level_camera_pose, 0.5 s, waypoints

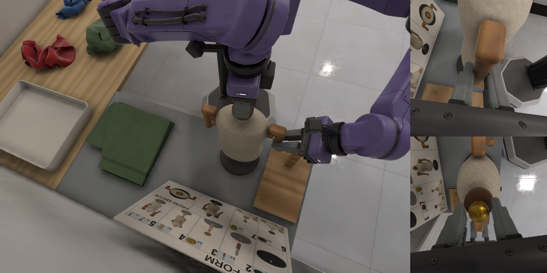R 31 418 245, 0 100 0, 20 0 98, 39. L 125 559 207, -69 68 24, 34 1 94, 20. Base. Camera 1559, -11 92 38, 99 12 0
R508604311500600500520500598039 L531640302431568524534501594020 B500500500

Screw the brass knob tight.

R508604311500600500419500559039 L531640302431568525534500594000 B501500500
